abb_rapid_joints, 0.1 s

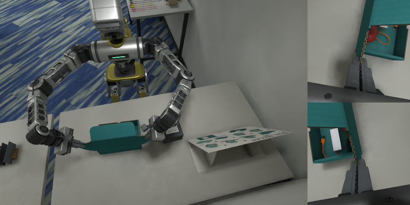R joints 90 39 -78 60 110 -91 -67, 566 -216 195, -1 47 -88, 100 -1 -1, 2. L joints 86 27 -70 62 102 -89 -54, 567 106 197, -1 -47 -88, -100 1 1, 2. Torso joints 419. Base. Camera 863 99 979, -53 7 -84, 14 99 0
T_ROB_R: MoveAbsJ [90.3,38.7,-78.0,59.5,110.2,-90.5,-66.6], vmax, fine, tool0;
T_ROB_R: g_MoveTo 1.7;
T_ROB_L: MoveAbsJ [86.3,26.9,-69.9,62.0,101.9,-89.0,-54.4], vmax, fine, tool0;
T_ROB_L: g_MoveTo 1.7;
Set_torso [419.3];
Set_base [0.0,0.0,0.0];

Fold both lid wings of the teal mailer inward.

T_ROB_R: MoveAbsJ [90.0,41.0,-77.8,64.1,109.7,-88.1,-60.9], vmax, fine, tool0;
T_ROB_R: g_MoveTo 0.4;
T_ROB_L: MoveAbsJ [85.8,28.8,-69.8,66.2,101.1,-87.1,-49.0], vmax, fine, tool0;
T_ROB_L: g_MoveTo 0.4;
